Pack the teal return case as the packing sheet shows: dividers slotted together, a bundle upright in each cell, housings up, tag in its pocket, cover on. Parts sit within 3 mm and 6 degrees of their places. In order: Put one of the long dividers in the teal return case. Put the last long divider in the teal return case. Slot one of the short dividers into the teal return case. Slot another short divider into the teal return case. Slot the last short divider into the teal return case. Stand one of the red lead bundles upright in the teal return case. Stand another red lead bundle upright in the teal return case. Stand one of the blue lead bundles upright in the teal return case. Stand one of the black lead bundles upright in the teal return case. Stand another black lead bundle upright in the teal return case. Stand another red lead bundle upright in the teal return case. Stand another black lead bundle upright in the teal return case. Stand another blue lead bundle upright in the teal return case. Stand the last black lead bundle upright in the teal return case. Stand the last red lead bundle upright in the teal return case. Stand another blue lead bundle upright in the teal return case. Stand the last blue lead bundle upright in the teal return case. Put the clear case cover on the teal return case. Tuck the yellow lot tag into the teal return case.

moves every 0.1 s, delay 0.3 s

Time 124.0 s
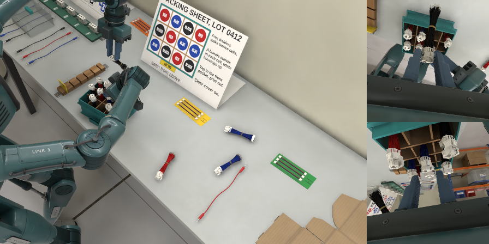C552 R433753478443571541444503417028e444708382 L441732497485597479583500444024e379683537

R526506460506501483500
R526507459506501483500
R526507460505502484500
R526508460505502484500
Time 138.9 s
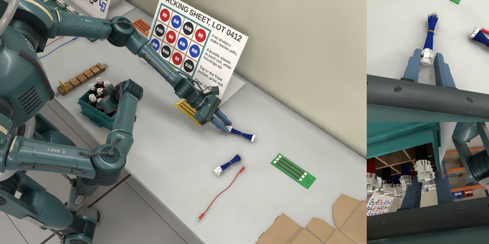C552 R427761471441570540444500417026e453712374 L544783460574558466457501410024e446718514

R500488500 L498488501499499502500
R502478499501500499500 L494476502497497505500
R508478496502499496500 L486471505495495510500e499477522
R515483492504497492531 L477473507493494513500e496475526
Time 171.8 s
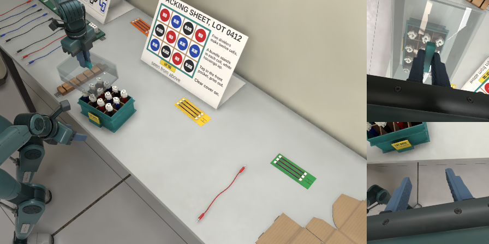C552 R415751428532581549583501444059e370682335 L417734491500600501556500583013e370685549

R506484458
R505488470500500501500
R502495487
R501499497
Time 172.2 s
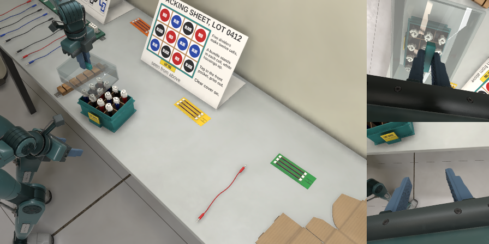C552 R418742408532581549583501444059e349688326 L417734490500600500556500583013e370686549

hold
hold
hold
L516496491500500502500
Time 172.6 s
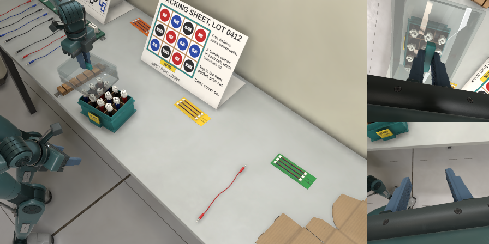C552 R419739400531581549583501444059e343690325 L417734490500600500556500583013e370686549

L530493483499500503500
L532499481500500503500
L526507485500500502500
L514515492
L505521497
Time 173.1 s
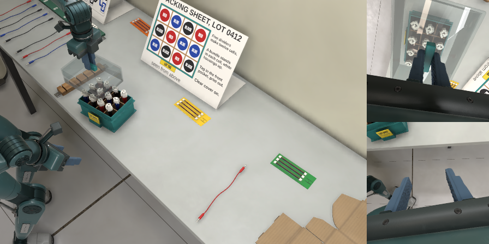C552 R419738400531582549583501444059e343690325 L424733487497600499556502583013e373685541

R500500500 L501524499
L500523499
L500518500e499506501
L499511500
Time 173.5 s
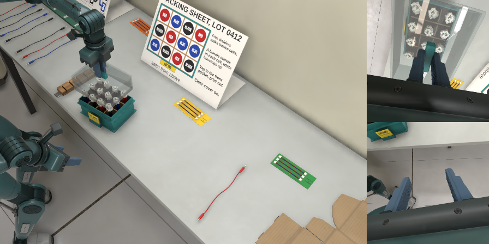C552 R419739400531582549583501444059e343690325 L431737483495600500555503583013e376688532

L500507500
L500507500
L499504500
L497502500
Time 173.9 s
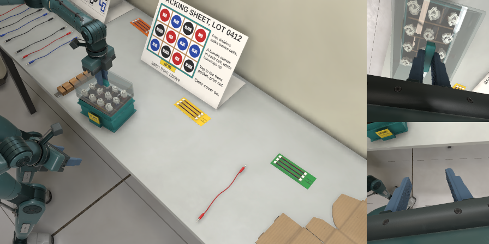C552 R419739400531582549583501444059e343690325 L431747482495600499555503583013e376691532

L497503500500500498500
L497505499501500496500
L498503499501500497500
hold
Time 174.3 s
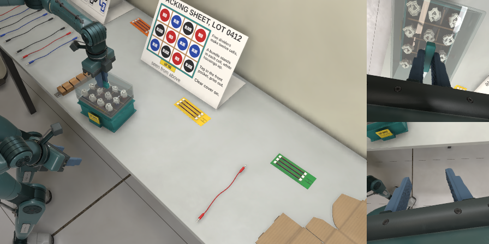C552 R419739400531581549583501444059e343690325 L430749482495600500555503583013e376692532

hold
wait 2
L499500499
hold
hold
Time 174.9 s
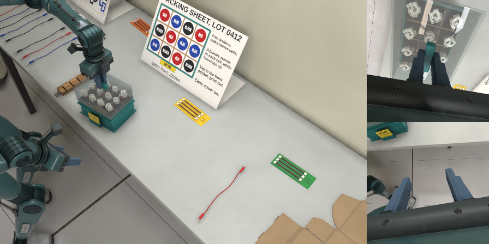C552 R419739400531582549583501444059e343690325 L429750482499600501556500583013e376693534

hold
L500503500
L500507500
L500508500
L500507500
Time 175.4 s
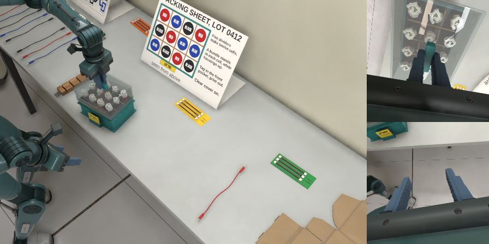C552 R419739400531582549583501444059e343690325 L429751482500600501556500583013e376693534

L500504500
hold
hold
L500501500500500500517
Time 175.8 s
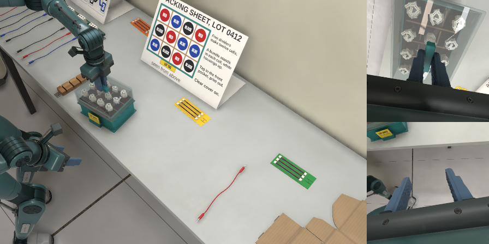C552 R419739400531582549583501444059e343690325 L429754482499600501556500583013e375695534

hold
hold
hold
L500494500
L500484500
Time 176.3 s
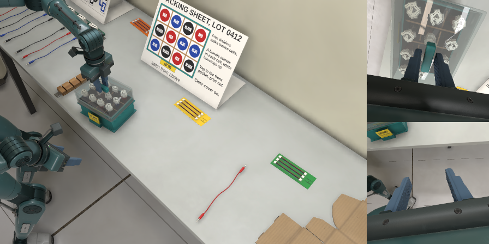C552 R419739400531581549583501444059e343690325 L429754482499600501556500583023e375695534

L498474503500500500530
L494467507
L488466515e495481519
L481468523e489482530
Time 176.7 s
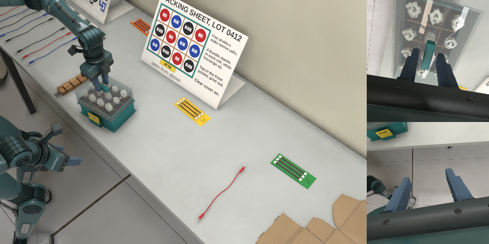C552 R419739400531582549583501444059e343690325 L429751482499600501556500583030e375693534

L475472529e486487535
L472476533e481488537
L472480533e478492537
L473485531e479495531
